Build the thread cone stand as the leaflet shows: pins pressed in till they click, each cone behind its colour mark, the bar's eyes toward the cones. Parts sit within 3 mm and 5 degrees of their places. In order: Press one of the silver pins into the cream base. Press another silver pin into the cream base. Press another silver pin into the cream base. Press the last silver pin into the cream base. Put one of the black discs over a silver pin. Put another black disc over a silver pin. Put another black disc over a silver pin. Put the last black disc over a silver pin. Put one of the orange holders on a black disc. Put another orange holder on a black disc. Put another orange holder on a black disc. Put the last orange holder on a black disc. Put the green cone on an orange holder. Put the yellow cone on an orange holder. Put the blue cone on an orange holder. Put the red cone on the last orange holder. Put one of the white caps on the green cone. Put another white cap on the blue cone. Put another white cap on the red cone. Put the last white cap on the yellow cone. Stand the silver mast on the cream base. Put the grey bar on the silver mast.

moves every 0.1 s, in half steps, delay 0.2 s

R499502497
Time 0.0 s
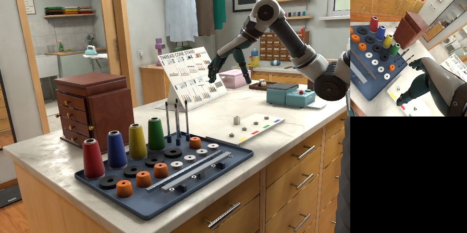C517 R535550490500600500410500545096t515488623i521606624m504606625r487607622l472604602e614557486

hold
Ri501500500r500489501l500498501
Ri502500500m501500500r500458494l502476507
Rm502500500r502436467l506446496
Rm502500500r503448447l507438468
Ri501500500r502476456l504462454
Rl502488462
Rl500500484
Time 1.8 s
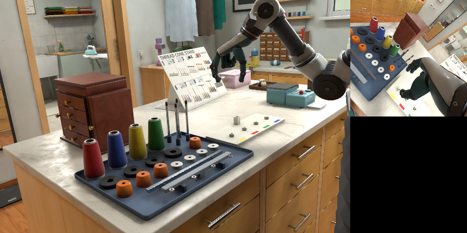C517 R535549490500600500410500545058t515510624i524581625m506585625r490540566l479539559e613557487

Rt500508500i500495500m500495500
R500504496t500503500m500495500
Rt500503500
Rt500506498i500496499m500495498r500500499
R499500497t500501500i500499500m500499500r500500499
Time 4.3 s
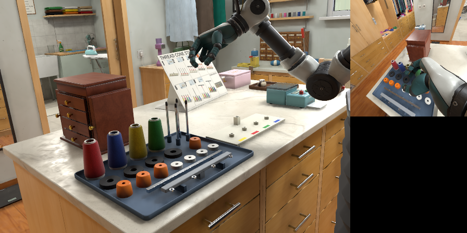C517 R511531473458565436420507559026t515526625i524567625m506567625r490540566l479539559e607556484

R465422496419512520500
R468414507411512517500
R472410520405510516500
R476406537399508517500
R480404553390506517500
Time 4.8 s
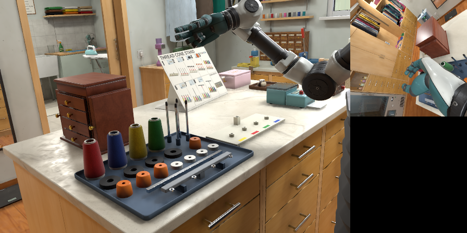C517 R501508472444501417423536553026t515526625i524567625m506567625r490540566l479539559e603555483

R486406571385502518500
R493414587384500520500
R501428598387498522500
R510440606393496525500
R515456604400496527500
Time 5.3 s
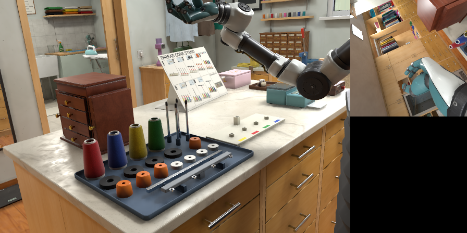C517 R498481492448425459416554506026t515526625i524567625m506567625r490540566l479539559e598554481

R520472604407498529500
R522486597418500526500
R523500590425504525500
R522512580431506522500
R518526568436506518500
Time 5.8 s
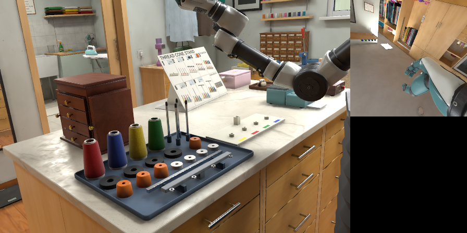C517 R503472522468410530407522470026t515526625i524567625m506567625r490540566l479539559e594554477

R510538557440504511500
R502550543444502504500
R493558531447500499500
R483564518450496494500
R471568502452490490500
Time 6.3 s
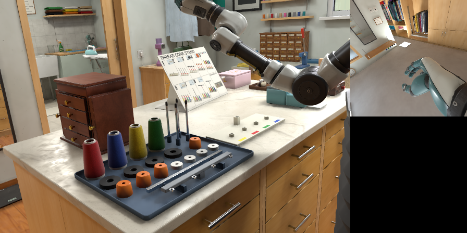C517 R505482540478436574406495468026t515526625i524567625m506567625r490540566l479539559e591556471

R458576485454482487500
R449578472454476484500
R443576459451468481500
R438570447449464480500
R438562440446462478500
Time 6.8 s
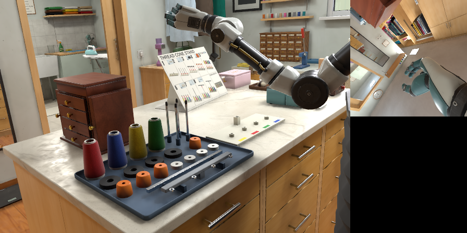C517 R496500540464470589409490460026t515526625i524567625m506567625r490540566l479539559e588557464

R444552442444464477500
R454542448442470475500
R464534458439478473500
R476526470437486472500
R489516480438492471500
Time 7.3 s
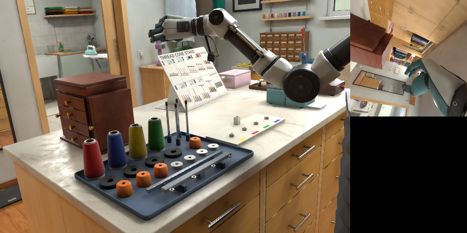C517 R479519525437526573422480440026t515526625i524567625m506567625r490540566l479539559e582552464

R501510487442500473500
R509502493446506473500
R514500496451510473500
R517494498457512475500
R518492497459514476500
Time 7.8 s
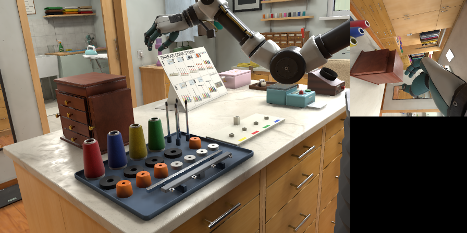C517 R478524521448572546417471452026t515526625i524567625m506567625r490540566l479539559e575540471

R521488496462516478500
R523488497466516480500
R523488497468516479500
R523486497472516481500
R523486497475516483500
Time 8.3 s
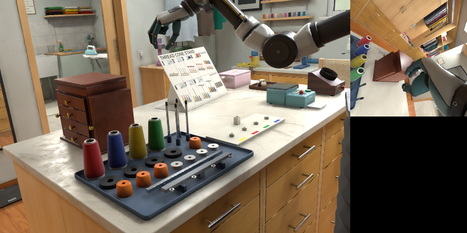C517 R484522520469592522407475473026t515526625i524567625m506567625r490540566l479539559e571529476

R520486498477514484500
R518486497480512486500
R516488496484512488500
R515490495485510489500
R514492496487508490500
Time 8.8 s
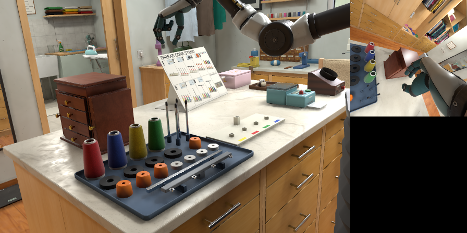C517 R490519519484599504402485490026t515526625i524567625m506567625r490540566l479539559e569521479

R511492497491506492500
R506496497496506495500
R505498496498504496500
hold
hold
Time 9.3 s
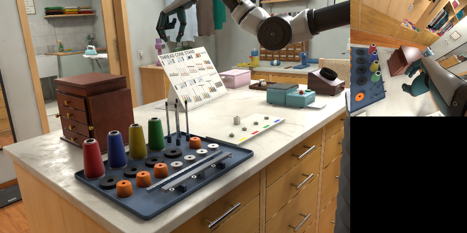C517 R492517519491600497400491497026t515526625i524567625m506567625r490540566l479539559e569517480

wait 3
R502498497
hold
hold
R502500497
hold
hold
R502524497
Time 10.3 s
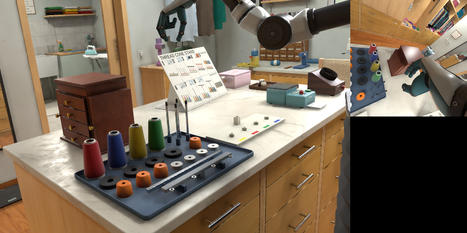C517 R493517519492600496400492498026t515526625i524567625m506567625r490540566l479539559e568517480

R502550497
R502580497
R502596497
R502606497
R502610497
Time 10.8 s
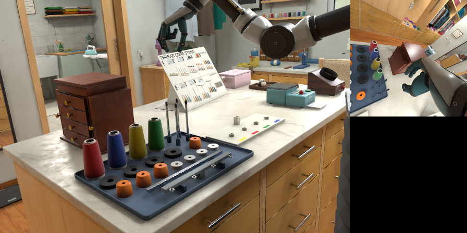C517 R493528519492600496400492498026t515526625i524567625m506567625r490540566l479539559e570523479

R500610496
R500608496
R502608497
R502608497
R502606497
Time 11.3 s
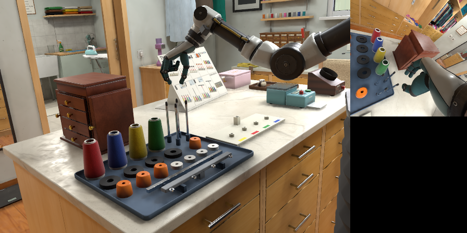C517 R493553519492600496400492498026t515526625i524567625m506567625r490540566l479539559e577538476

R502600497
R501580498
R499558497
R499530497
hold
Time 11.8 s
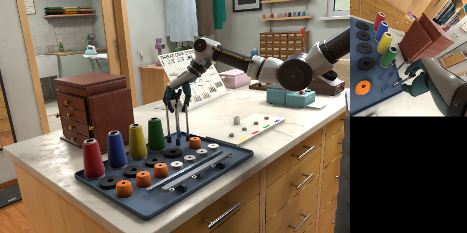C517 R493580519492600496400492498026t515526625i524567625m506567625r490540566l479539559e581546473

R502500497
hold
hold
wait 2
R501514498
R500526500501500503500
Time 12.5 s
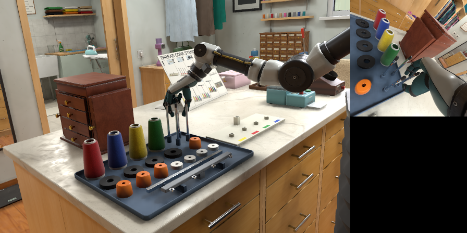C517 R493583519492600496400492498026t515526625i524567625m506567625r490540566l479539559e582546473

R501530498
R501520498
hold
R499504497
hold
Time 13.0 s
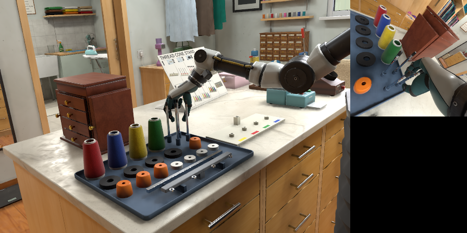C517 R493588519491600497400491498026t515526625i524567625m506567625r490540566l479539559e582547473

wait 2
Rt500506500i500495500m500495500
hold
R502502497i500495500m500494500
Rt500505500i500495500m500494500
Rt500505500i500495500m500495500
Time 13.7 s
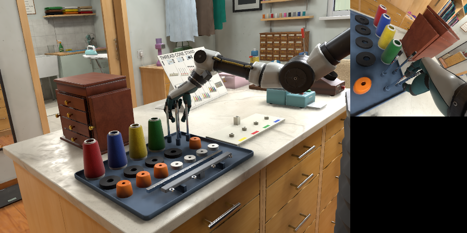C517 R493588519491600497400491498018t515530625i524563625m506563626r490540566l479539559e582547473

Rt500505500i500495500m500494500
Rt500505500i500494500m500494500
Rt500505500i500495500m500494500
Rt500500499i500494500
R499500497t500505498i499499499m500499498
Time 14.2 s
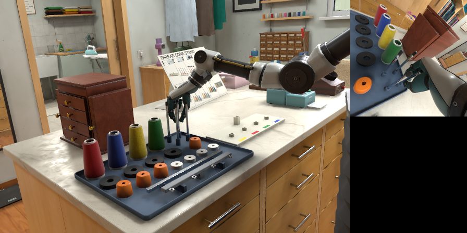C517 R493588519491600497400491498004t515537625i524556626m506555626r490540566l479539559e582547473

Rt500507498i499499499m500499498r500500497l500501498
hold
Ri500498499m500498499r500500497l501500497
Rt500505499m500498500r500500497l500500498
Rr500501498l500501498
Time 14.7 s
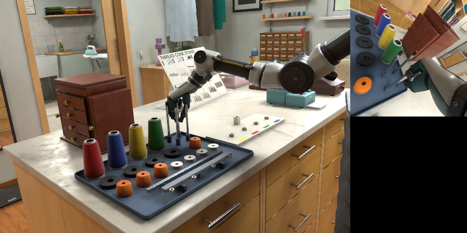C517 R493588519491600497400491498000t515538625i523553625m506552625r490540564l479539558e582547473

R499496497i500499500r500501498
R501480498t500506498
R501462498
R501450498
R501448498
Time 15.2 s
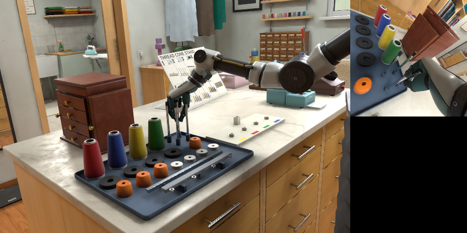C517 R493587519491600496400491498000t515538625i524553625m506552625r490541561l478540555e582547473

R509458501500498500500i499498499m500498499
R523472504l500500499
R549482515498494499500r500501499
R575486526500490500500t500506498
R596494533500488500500
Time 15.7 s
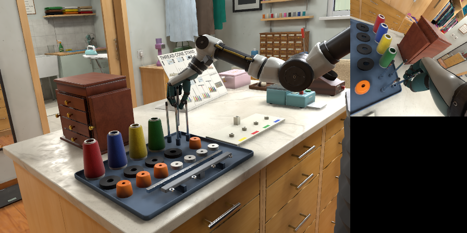C517 R495576519491600497400491497000t515539625i524553625m506552625r490541561l478540555e583547474

R606500537500488500500r500500499
R608502538498488499500
R609502536498486499500
R607502535498486499500
R606504537500486500500
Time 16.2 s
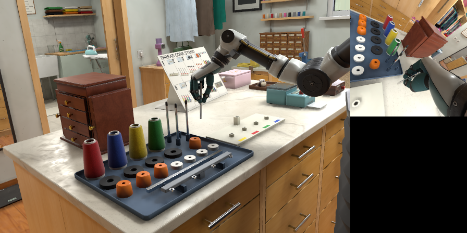C517 R515574527491600496401491489000t515539624i524553625m506552625r490542559l478540554e603553486

R608504538500488500500
R608502538498488499500
R608502538498488499500
R606502537500486500500
R606502537500486500500
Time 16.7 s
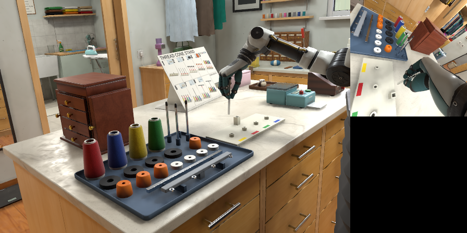C517 R545574538492600495403491476000t515539624i524553625m506552625r490542559l478540554e632548499

R605504538498488499500
R600514535498488499500
R588524531500490500500
R560532521500494500500
R535536511500496500500
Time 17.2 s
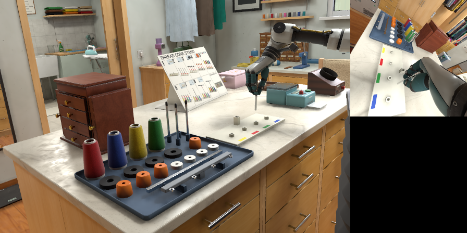C517 R570575547493600494406491466000t515539624i524553625m506552625r490542559l478540554e656529508

R512526503
hold
R498502499
hold
hold
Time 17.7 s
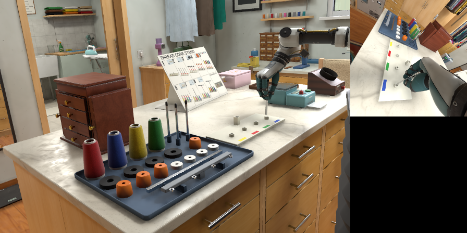C517 R582582551492600494408491462000t515539624i524553625m506552625r490542559l478540554e660526508

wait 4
R494502499
hold
hold
hold
R499502497499500497500
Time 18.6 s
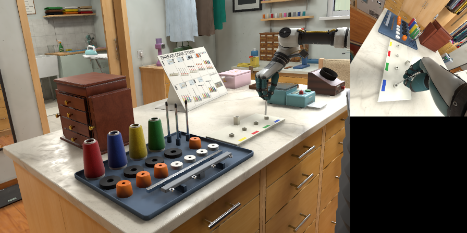C517 R581582551493600494408491462000t515539624i524553625m506552625r490542559l478540554e659527508

R500504496501500494500
R500504496504500493500
R499504497504500493500
R499506497
R498510496
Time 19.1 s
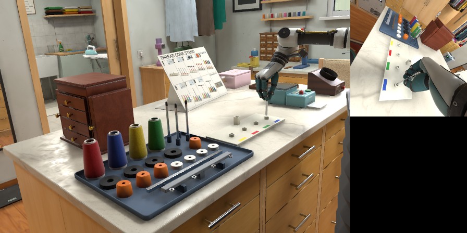C517 R582582551496600495408495462000t515539624i524553625m506552625r490542559l478540554e659527508

R498512499
R498512499
R498514499
R498518499
hold
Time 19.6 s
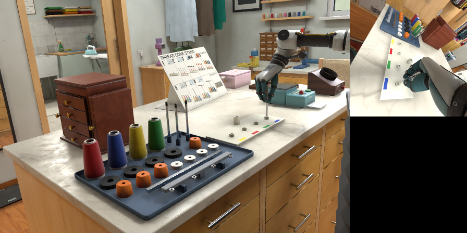C517 R582584551497600495408496462000t515539624i524553625m506552625r490542559l478540554e658529507

hold
hold
R498504499
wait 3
R498504499499500502500
R498506499498500503500
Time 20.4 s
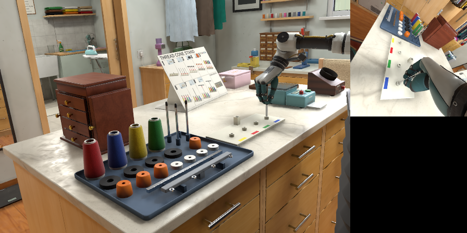C517 R582586551497600495408496462000t515539624i524553625m506552625r490542559l478540554e657531507

R498512499
R499516497
R499520497
R499524497
R498524496
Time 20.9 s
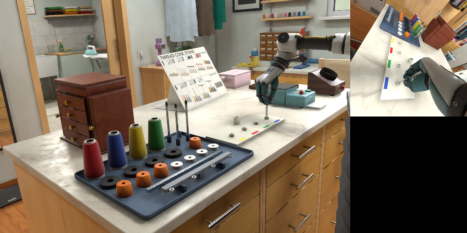C517 R582587551496600495408494462000t515539624i523553625m506551625r490542559l478540554e657531507

R498526496
hold
hold
R499514497
R499504497
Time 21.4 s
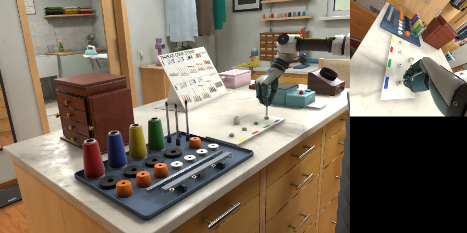C517 R582588551496600496408494462000t515538624i523552625m506549624r490542559l478540554e656532506

R499496497
R499490497
R499488497
R497488498
hold
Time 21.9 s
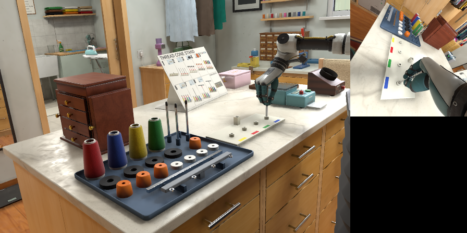C517 R582587551496600495408495462000t515539624i523553625m506550625r490542559l478540554e658531507

hold
R499496497
hold
hold
hold
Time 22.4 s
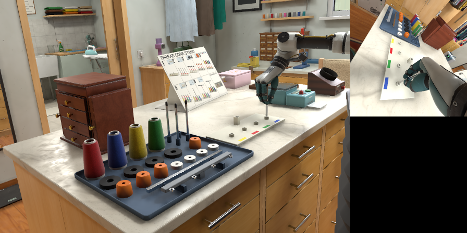C517 R582586551496600495408494462000t515539624i524554625m506551625r490542559l478540554e658530507

hold
R497482498
R497470498
R499474497
R499490497
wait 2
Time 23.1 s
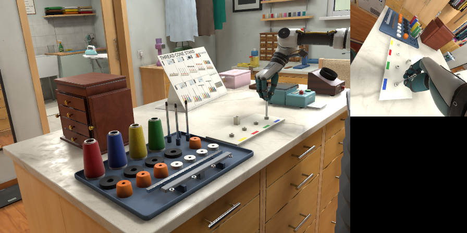C517 R582582551496600495408494462000t515539624i524554625m506551625r490542559l478540554e659527508

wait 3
Rt501504498i500498499m500500499
R499498497t501498500i500504500m500507500r500500502l501500502
Rt500490500i500511500m500514500r500499505l501499504
R497494498t500488500i500513500m500515501l500500503
R491482507502498501500t500490500r500500503l500500503
R484466519i500504500r500500502l500500502
